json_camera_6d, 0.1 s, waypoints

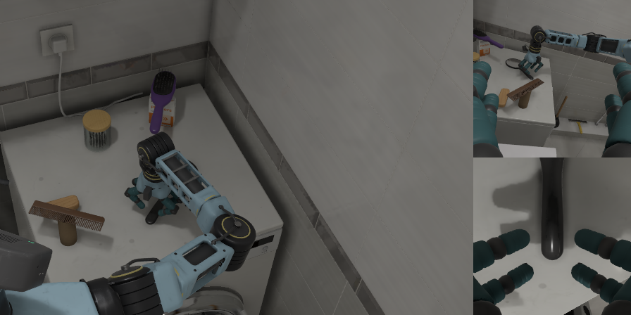R -206 126 1838, -10 65 75, 93 33 -16, 35, tips 19 -25 110, 19 26 110, -19 26 110, -19 -26 110. L -626 54 1416, 92 -13 37, 38 52 -77, 112, tips 19 66 131, 19 -66 131, -19 -66 131, -19 66 131. Camera 1521, 11 -65 -75
{"right": {"position": [-0.206, 0.126, 1.838], "rotation": [0.356, -0.682, 0.639, 0.929, 0.333, -0.162], "gripper": 0.035, "thumb": [0.019, -0.025, 0.110], "index": [0.019, 0.026, 0.110], "middle": [-0.019, 0.026, 0.110], "ring": [-0.019, -0.026, 0.110]}, "left": {"position": [-0.626, 0.054, 1.416], "rotation": [0.090, -0.843, -0.530, 0.378, 0.522, -0.765], "gripper": 0.112, "thumb": [0.019, 0.066, 0.131], "index": [0.019, -0.066, 0.131], "middle": [-0.019, -0.066, 0.131], "ring": [-0.019, 0.066, 0.131]}}

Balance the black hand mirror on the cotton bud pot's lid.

{"right": {"position": [-0.207, 0.127, 1.839], "rotation": [0.356, -0.683, 0.638, 0.929, 0.333, -0.162], "gripper": 0.035, "thumb": [0.019, -0.026, 0.110], "index": [0.019, 0.026, 0.110], "middle": [-0.019, 0.025, 0.110], "ring": [-0.019, -0.026, 0.110]}, "left": {"position": [-0.626, 0.054, 1.416], "rotation": [0.090, -0.843, -0.530, 0.378, 0.522, -0.765], "gripper": 0.112, "thumb": [0.019, 0.066, 0.131], "index": [0.019, -0.066, 0.131], "middle": [-0.019, -0.066, 0.131], "ring": [-0.019, 0.066, 0.131]}}
